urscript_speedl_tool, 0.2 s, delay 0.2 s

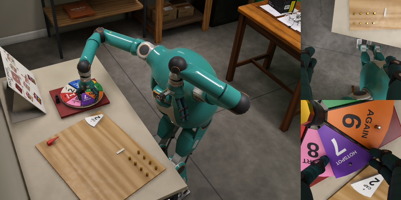R -331 1361 1525, 2 100 0, 100 -2 -5, 74, tips 0 -49 145, 12 42 146, -12 42 147. L 127 1015 1082, 0 100 0, -61 0 79, 126, tips 0 75 145, 12 -74 147, -12 -74 147. Base. Camera 1426, 2 67 75, 100 -3 0

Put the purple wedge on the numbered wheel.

speedl(in_tool([0.000, 0.000, 0.000, 0.00, 0.00, 0.00]), a=5) # right
rq_move(85) # right
set_thumb([0.000, -0.007, 0.001]) # right
set_index([0.000, 0.024, 0.000]) # right
set_middle([0.000, 0.019, 0.000]) # right
speedl(in_tool([0.000, 0.000, 0.000, 0.00, 0.00, 0.00]), a=5) # left
rq_move(0) # left
set_thumb([0.000, 0.000, 0.000]) # left
set_index([0.000, 0.000, 0.000]) # left
set_middle([0.000, 0.000, 0.000]) # left
set_base([0.000, 0.000, 0.00])
